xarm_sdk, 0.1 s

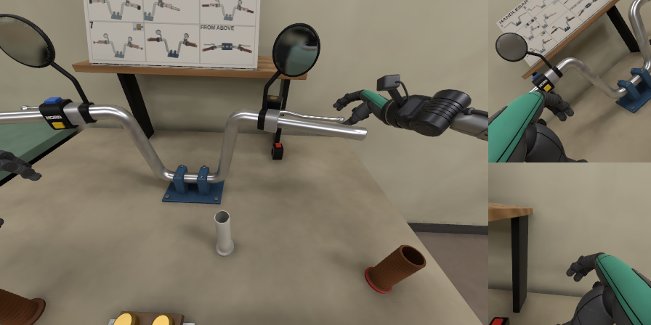R 654 -335 201, 53 39 -75, 84 -38 40, 75, tips 15 2 125, 23 92 125, 6 92 125, -10 40 66, -21 39 60. L 422 349 186, 43 -17 -89, -83 31 -46, 66, tips 15 -6 124, 23 -87 126, 7 -87 125, -10 -41 66, -22 -39 59. Base. Head -6 26. Camera 197 -9 425, 76 -9 -64, -10 -100 2
right.set_servo_cartesian([654.3, -334.9, 201.2, 152.2, -31.7, 81.3])
right.set_gripper_position(665)
right.move_thumb(15.2, 2.1, 124.8)
right.move_index(23.4, 92.2, 125.2)
right.move_middle(5.9, 92.2, 125.2)
right.move_ring(-9.9, 40.0, 66.4)
right.move_little(-21.5, 39.1, 59.9)
left.set_servo_cartesian([421.6, 349.0, 186.1, -152.3, -0.2, -110.6])
left.set_gripper_position(584)
left.move_thumb(14.8, -6.2, 124.5)
left.move_index(23.3, -87.1, 125.8)
left.move_middle(6.6, -87.1, 125.1)
left.move_ring(-9.8, -40.6, 66.5)
left.move_little(-21.7, -39.4, 59.4)
base.move(0.0, 0.0, 0.0)
head.move(-5.7, 25.9)

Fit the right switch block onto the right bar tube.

right.set_servo_cartesian([690.9, -300.5, 179.3, 165.2, -36.0, 79.5])
right.set_gripper_position(666)
right.move_thumb(15.3, 1.8, 124.8)
right.move_index(23.9, 91.4, 125.5)
right.move_middle(5.8, 92.3, 125.3)
right.move_ring(-9.7, 40.0, 66.7)
right.move_little(-21.2, 39.8, 59.5)
left.set_servo_cartesian([421.8, 349.1, 186.1, -152.3, -0.3, -110.7])
left.set_gripper_position(582)
left.move_thumb(14.9, -5.9, 124.5)
left.move_index(23.3, -87.4, 125.7)
left.move_middle(6.6, -87.0, 125.1)
left.move_little(-21.5, -39.4, 59.5)
base.move(0.2, 0.0, 0.0)
head.move(-5.6, 25.9)
